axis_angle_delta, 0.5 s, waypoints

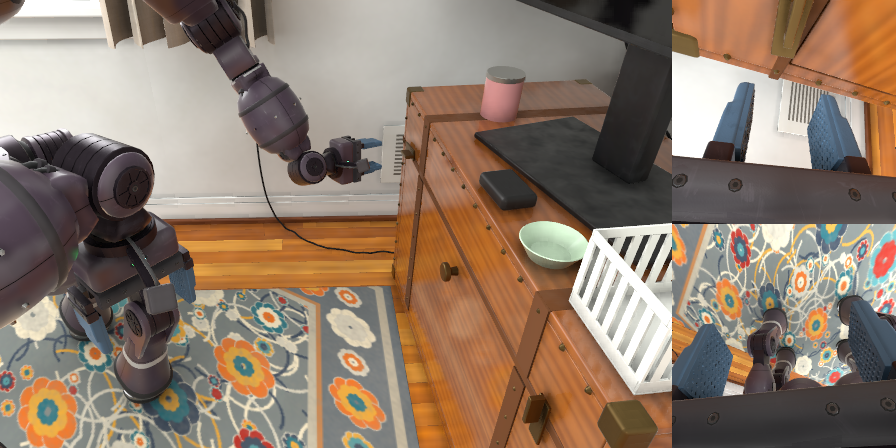R 537 56 601, 0 0 -100, 0 -100 0, 94. L 308 749 447, 27 96 -7, 14 -11 -98, 45. Camera 987 -113 1027, -55 60 -58, 73 68 0

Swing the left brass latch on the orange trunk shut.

right position: 0.0 0.0 0.0
left position: 5.8 3.8 0.5; rotation: 0.16 -0.07 -0.98 24.2; gripper: 2.7
